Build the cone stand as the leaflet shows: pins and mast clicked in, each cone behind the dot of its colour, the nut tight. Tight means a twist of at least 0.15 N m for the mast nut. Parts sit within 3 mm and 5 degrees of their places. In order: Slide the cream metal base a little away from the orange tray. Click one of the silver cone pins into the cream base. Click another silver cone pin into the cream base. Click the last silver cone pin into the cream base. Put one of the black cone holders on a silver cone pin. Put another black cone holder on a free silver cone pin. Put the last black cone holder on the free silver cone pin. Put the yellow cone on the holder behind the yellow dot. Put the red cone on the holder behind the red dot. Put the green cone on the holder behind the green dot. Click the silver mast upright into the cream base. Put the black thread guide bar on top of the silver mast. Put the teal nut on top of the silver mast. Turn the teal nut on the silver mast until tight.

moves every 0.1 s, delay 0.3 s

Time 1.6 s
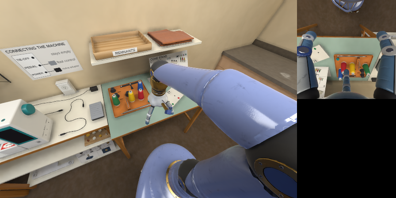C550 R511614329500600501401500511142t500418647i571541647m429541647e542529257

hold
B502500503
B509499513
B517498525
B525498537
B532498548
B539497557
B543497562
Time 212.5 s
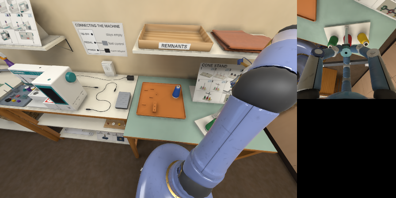C550 R617593346500600500593500463020t500481646i515509646m485509646e560537290

R499499500500554499500
R500499500499553499500
R500499500499553500500
R500499500500553500500
R500499500500550499500
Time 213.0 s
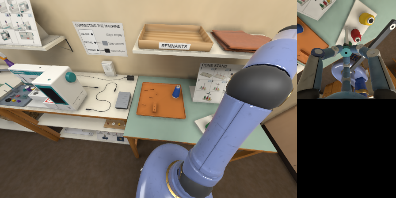C550 R617593346500600500520500402020t500481646i515509645m484509646e558537292

R500499500499532499500
hold
Rt500516492i483488489m517484487
Rt500513494i486489492m514485490
R500499501500500500500t500509496i490492495m511490494
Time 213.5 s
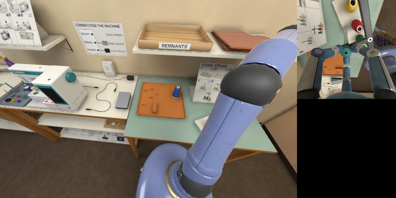C550 R617594346500600500446500416020t500481646i515509645m484509646e556538294

Rt500503499i496497498m504496498
Rt500499500i500500499m500501500
R501500500500501500500i501501500m499501500
R501500500500497500500t500498499m499500499
R500500500500479500500i501501499m498500499
R500500500500458501500t500494500i505502500m495502500
R500500500500448501500t500495501i507503500m494503500
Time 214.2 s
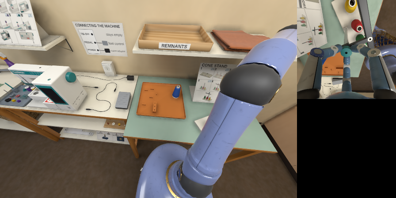C550 R617593346500600500446500416025t500479646i517511646m482511647e556538294

R500499500501447500500m496503500
R499499500501446500500i503501501m498501500
R500500500500446501500t500499500
R500500500500447501500
R500500500501447501500
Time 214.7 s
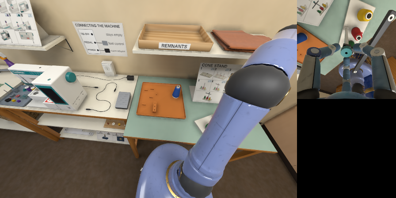C550 R617593347500600500522500403037t500474646i523514646m477513646e557537292

R500500499501446500500
R500500500500446500500
R500499500500447500500
R500499500500447501500
R500500500500446501500
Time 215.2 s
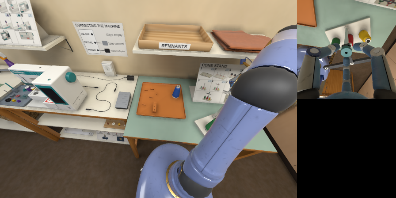C550 R617593346500600500594500465038t500473646i523514647m477513646e559537290

R500500500500447501500
R500500500501446501500
R500500500501447500500
R500500500500447500500
R500500500500447500500
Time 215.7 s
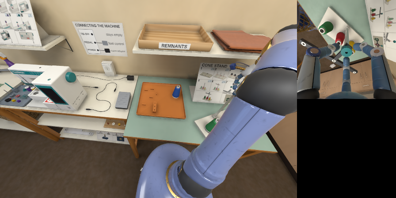C550 R617593347500600500581500559038t500473646i523514647m477513646e561537288

R500500500500447501500
R500499500500447501500
R500499500501447500500
R500500500501447500500
R500500500500446500500
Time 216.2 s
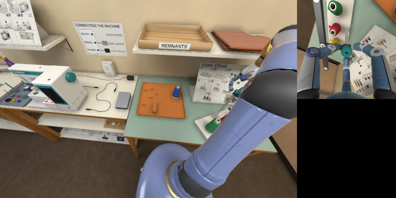C550 R617593346500600500495500600038t500473646i523514647m477513646e563536286

R500500500500446500500
R500500500500446500500
R500499499500447501500
R500500500500447501500
R500500500501446500500
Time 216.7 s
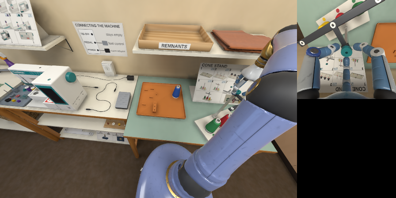C550 R617593346500600500414500551038t500473646i523514647m477513646e565536285

R500500500501446500500
R500500500501450500500
R500500500500468500500
hold
hold
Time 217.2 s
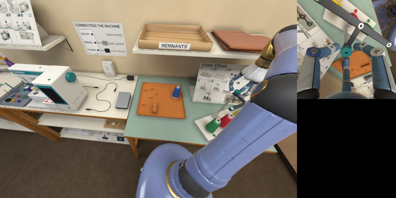C550 R617593347500600500410500457038t500473646i523514647m477513646e567536283

hold
Rt500504500i495497500m504498500
R500500500500504500500
R500500500500522500500t500504500m504498500
R500500500500542500500t500504500i495497499m504498500
R500499500500552500500t500504500i495497499m504498500
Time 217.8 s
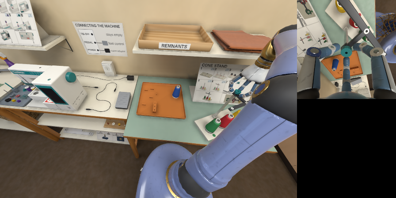C550 R617593346500600500419500442035t500475646i521513647m478513647e567536283

R500499500500553500500t500504500i495497500m504498500
R500500500499553500500t500504500i501500500m500499500
R500500500499553500500t500506498i491496496m508494496
R500500501499554500500t500513494i482491490m517489490
R500500500500554499500t500518490i474487483m524485484
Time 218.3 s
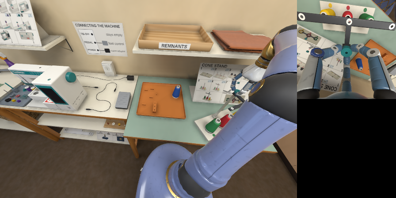C550 R617593346500600500401500517025t500480647i517509647m482511647e566536284

R500500500500554499500i475488484m523486485
R500499500500553500500t500516491i475490485
R501499500499554500500
R501499500499553500500
R501499500500553500500i475491485
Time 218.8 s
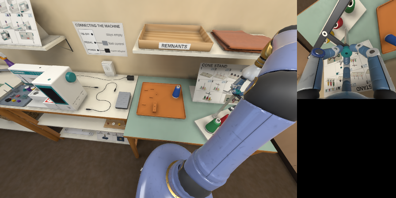C550 R617594346500600500460500592020t500483646i516507646m484510646e564536285

R501499500500554499500
R501499500499554499500
R501499500500553500500
R501499500500553500500
R501499499500554500500i475492485
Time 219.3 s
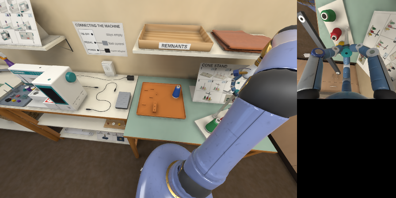C550 R617594347500600500554500584020t500482646i516507646m484510646e562536287

R501499499499554499500
R501499499499554499500
R501499499500553500500
R500499499500553500500
R500499499499553500500i475493486m523487486
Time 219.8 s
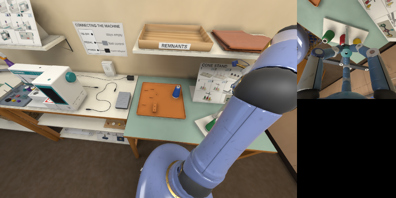C550 R617594347500600500600500501020t500482646i516507646m484510646e561537289

R500499499499553499500
R500499499500554499500
R500499499500554499500
R500499499500554500500
R500499499500553500500
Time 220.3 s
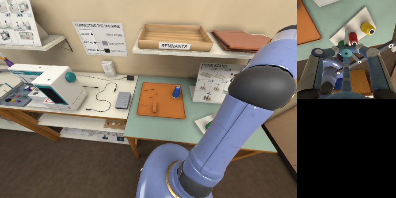C550 R617594347500600500557500418020t500482645i515508646m483510646e559537291

R500499499499553500500
R499499499499550500500
R499499500500532500500
R499499500500512500500
hold
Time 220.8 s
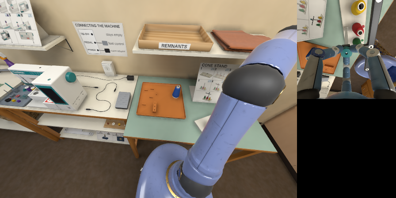C550 R617594346500600500464500407020t500483645i515508646m483509646e556538293

Ri474493486m524488485
Rt500512494i481493490m519490490
Rt500504498i493498497m507497497
R499499500500500499500t500499500i501500500m499500500
Rt500499500i501501500
R500499500500497500500t500498500i501501500m499501500
R500500500500480501500t500498500i501501500m498501500
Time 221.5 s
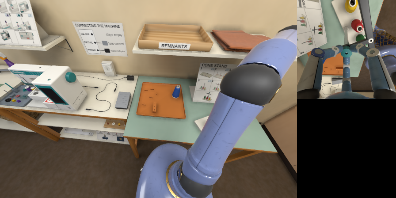C550 R617594347500600500446500416022t500482645i516508646m483510646e556538294

R500500500500460501500t500495500i505504500m495503500
R500499500501451500500t500493500
R500499500501449500500t500495500
R500500499500449500500t500498501i502502500
R500500500500448500500i501501500
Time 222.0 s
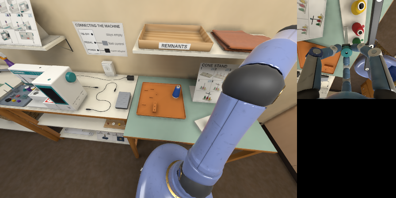C550 R617594347500600500482500402031t500477646i520511646m479512647e557538294

R500500500500449501500
R500500500500449501500
R500500500501449501500
R499499500501448501500
R500499500501448500500t500499500
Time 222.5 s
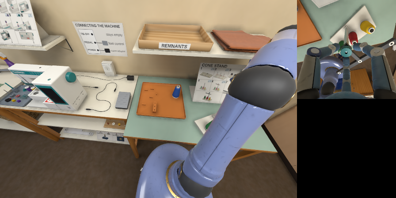C550 R617594347500600500569500428038t500474647i523513646m477513647e559537291

R500500500500449500500
R500500500500449500500
R500500500500449501500
R500500500500449501500
R500500500501449500500
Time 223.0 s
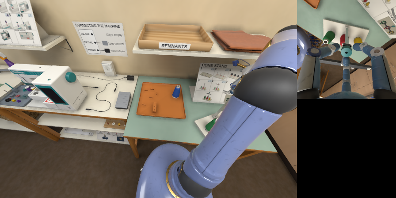C550 R617594347500600500599500514038t500473647i523513646m477513647e560537289

R500500500501448500500
R500499500500452500500
R501500500500470500500
R500500500500489500500
hold
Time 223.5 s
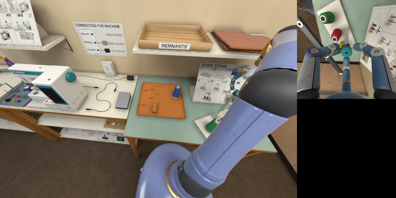C550 R617594346500600500547500588038t500473647i523513646m477513647e562536287

hold
Rt500503500i498499500m503499500
R500500500500504500500t500506500i496498500m504498500
R500500500500522500500m504498500
R500500500500541500500t500506500i496498500m504497500
R500500500500551500500t500506500i496498500m504497500
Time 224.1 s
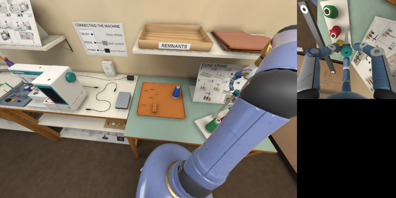C550 R617594347500600500530500595038t500473647i523513646m477513647e562536287

R500500500499552500500t500506500i496498500m504497500
R500500500499553500500t500501500i496497500m505498500
R500500500500553500500t500505498i495497498m505497498
R500500500500552499500t500513493i486492492m514493492
R500500500500552499500t500520489i478489486m521488486
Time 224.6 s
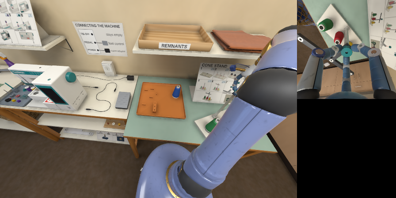C550 R617594346500600500584500554025t500481647i518511647m482510647e561537288

R500499501500552500500t500521489i476488485m522487485
R501499500500552500500
R501499500499552499500
R501499500499553499500i478487486
R501499500500553499500m522488486
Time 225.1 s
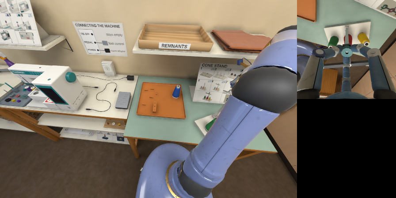C550 R617594347500600500592500461021t500482646i516510646m484509646e560537290

R501499499500553499500
R501499499500552500500
R501499499500553500500
R501499499499553500500
R501499499499549500500
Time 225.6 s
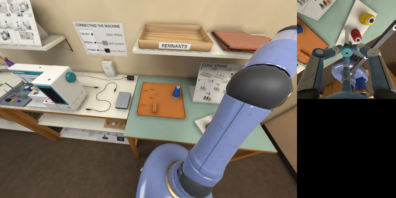C550 R617594347500600500520500402021t500482646i517509646m485509646e557537292

R501499499499531499500i474491485m518484487
R500499499500512500500i474494486m518480486
R500499499500502500500i474496486m516478486
R500500500i473497486
Ri473498486m516477485
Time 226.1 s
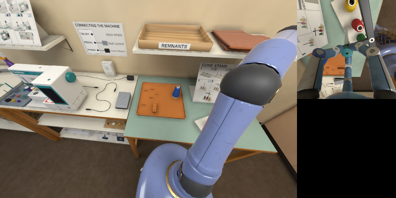C550 R617594347500600500441500419020t500483646i518504645m488514646e555538294

hold
Ri473499486m515475485
hold
Rt501515492i477498489m514480488
Rt500506498i492499497m506493497
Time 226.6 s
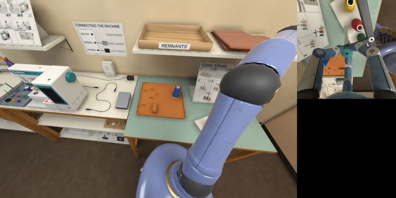C550 R617594347500600500440500420020t500483646i518504645m487513646e555538294

Rt500499500i501500500m500501500
R499499500500501500500t500499500
R500500500t500498500i501501500m498500500
R500500500500501500500t500498500i501502500m498500500
R500500500500499500500t500495500i503504500m495501500
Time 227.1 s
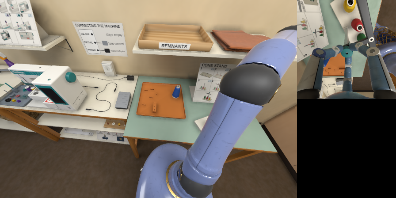C550 R617594347500600500440500420022t500482647i519504646m486514646e555538294

R500500500500483500500t500493500i505508500m492501500
R500500499500465500500i504508500m493500500
R500499500500456500500i501505501
R500499500500453500500m498499501
R500500500501453501500
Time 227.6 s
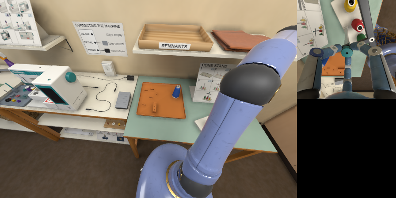C550 R617594347500600500447500415032t500477647i522508646m482515646e556538294

R500500499501453501500m499499500
R500500500500452500500
R500500500500452500500
R500500500501453500500
R500499500501453501500
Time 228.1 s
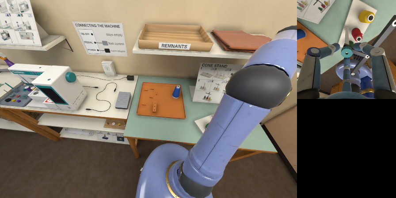C550 R617594347500600500528500404038t500473647i524513647m477514647e558537292

R500499500500453501500
R500500500500456500500
R500500500500470500500
hold
R500500501500498500500
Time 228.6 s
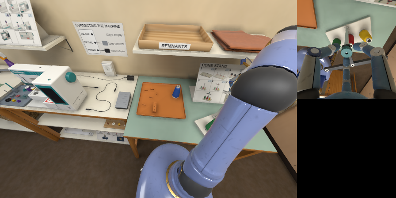C550 R617594347500600500592500460038t500473647i523513647m476514646e560537290

hold
hold
R501499499
hold
hold
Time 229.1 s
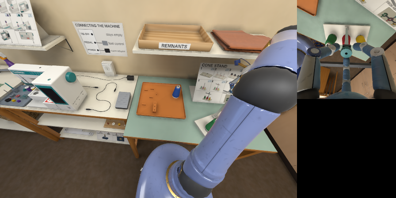C550 R617594347500600500599500486038t500473647i523513647m476514646e560537290

R500499500
hold
hold
Rt500502500i497499500m502499500
Rt500505500i495498500m504498500
Rt500505500
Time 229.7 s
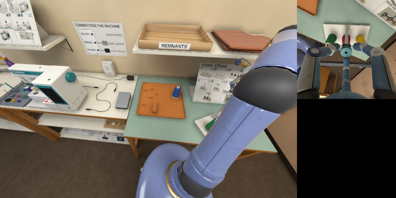C550 R617594347500600500599500486038t500473647i523513647m476514646e560537289

Rt500505500i495497500m504498500
Rt500505500i495497500m504498500
Rt500505500i495497500m504498500
Rt500500499i495497500m504498500
Rt500504498i496497498m503498499
Rt500511495i487492493m512493494
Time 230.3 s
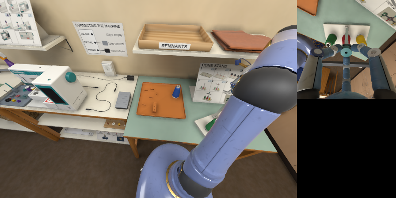C550 R617594347500600500599500486026t500479647i517510647m481511646e560537289

Rt500519491i479488486m520489488
Rt500521489i475486483m523487485
R500500500500503500500t500520490
R500499500500506500500i476486484m522488486
R500499500500508500500
R500499500500508500500
R500499500500509500500
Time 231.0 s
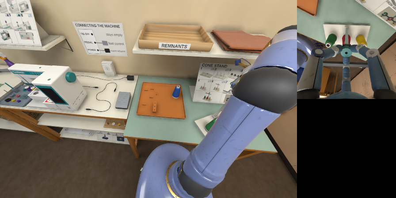C550 R617594347500600500599500484021t500481646i515509647m484509646e560537289

R501499500500509500500
R501499500500506500500m520486487
R501499500500504500500
R501499500500503500500
R500499500500503500500i474489484m519484487
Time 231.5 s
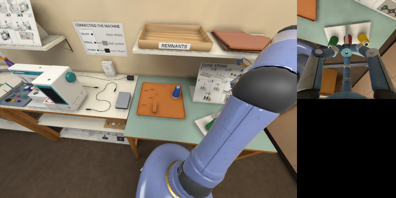C550 R617594347500600500595500470021t500481646i516507647m485511646e560537290

R500499500500503500500
R500499500500503500500
R500499500500505500500
R500499499500507500500
R500499499500508500500t500515493i480495489m514485490
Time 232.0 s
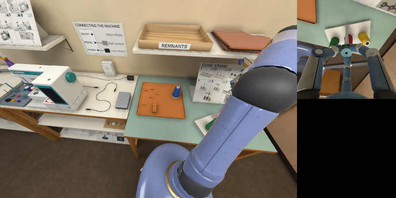C550 R617594347499600500594501465021t500481646i516507646m485511646e560537290

R500499499500509500500
R500499500499509500500t500516492i477495487m515483489
R500499500499508500500t500518491i474494485m517481487
R500499499500508500500t500519491i473494485m518480486
R500499499500508499500i473495485m518479486
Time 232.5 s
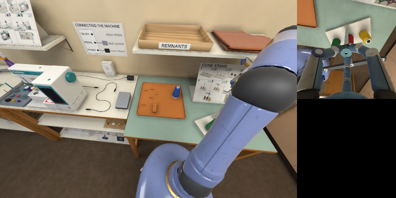C550 R617594347499600501588501453021t500482646i516506646m485512646e560537290

R500499499500507499500i473496485
R500499499500505500500
R500499499500504500500i473497485m517477485
R500499499500503500500
R500500500500500500500i472498485m516476485
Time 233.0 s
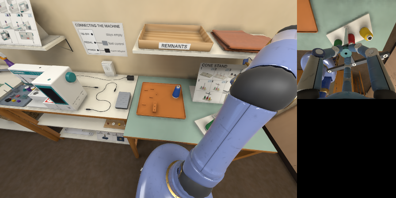C550 R617594347500600500581500442020t500482646i516504646m485512646e559537290

hold
Ri472499485
hold
hold
R500499499t501517491m518478485
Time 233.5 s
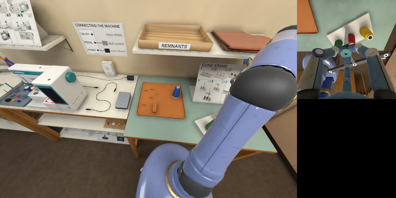C550 R617594347500600500580500440020t500482646i515505646m484512646e559537291

Rt500509497i488497495m510491495
Rt500499500i500499500m501500500
R500499499500502500500i501501500m499501500
R500500499t500499500i501502500m498500500
Rt500499499m498500499
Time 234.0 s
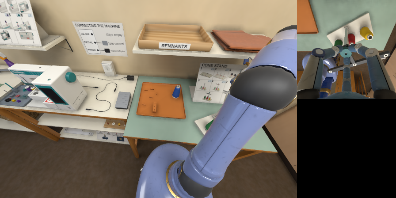C550 R617594347500600500580500440021t500482646i515505646m483511646e559537291

R500498500t500497500i501503500m497501500
R500488500t500490499i509508499m492504500
R499478498500499500500t500487500i513512499m490505501
R494477493t500490500i510508500m492503500
R488482487
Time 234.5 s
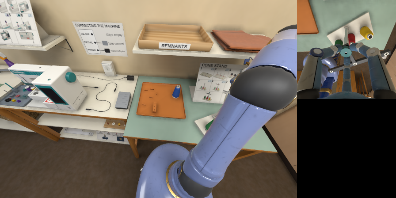C550 R617593347500600500579500439028t500478646i518507647m481513646e559537291

R480484478t500499500i501501501m498500500
R475484471
R474485470
R476487472
R482490479
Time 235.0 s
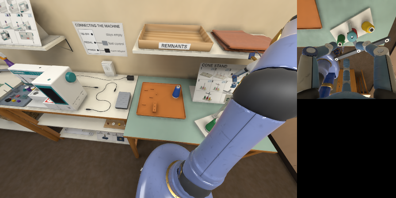C550 R611583339500600500580500440051t500467646i529516647m472516646e556534284

R488493486
R493496493
hold
hold
hold
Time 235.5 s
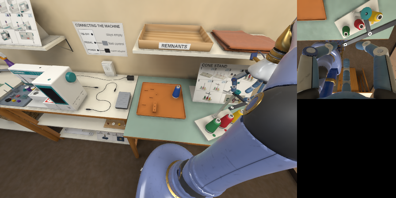C550 R602577328500600501580500440051t500467646i529517647m472516646e549530268

hold
hold
hold
hold
hold
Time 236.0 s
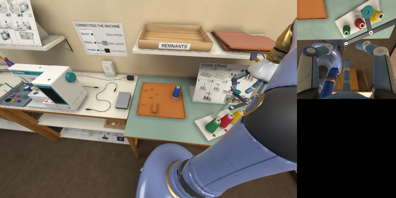C550 R601577328500600500580500440051t500467646i529517647m472516646e549529268

hold
hold
hold
hold
hold
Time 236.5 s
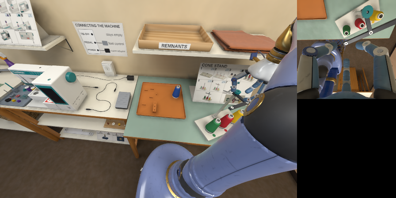C550 R601577328500600500580500440051t500467646i529517647m472516646e549530268

done
